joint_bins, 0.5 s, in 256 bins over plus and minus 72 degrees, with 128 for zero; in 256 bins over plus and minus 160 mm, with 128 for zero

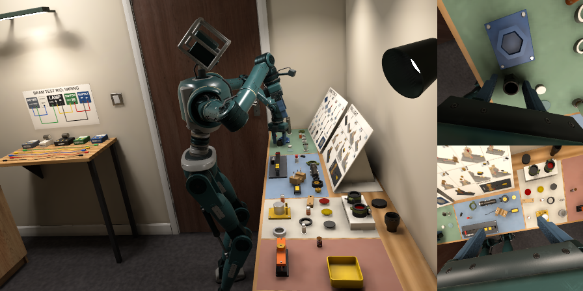R joints 101 74 -65 127 -80 109 -118, 355 -308 362, 28 -4 -96, -14 -99 0, 110. L joints 83 54 -113 108 -104 64 -72, 404 253 21, 0 0 -100, 77 -64 0, 54. Torso joints 440. Base. Camera 147 -1628 723, -5 94 -34, 99 1 -14

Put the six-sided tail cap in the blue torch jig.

128 128 128 128 128 128 128 255 128 128 128 128 128 128 128 55 128 128 128 128
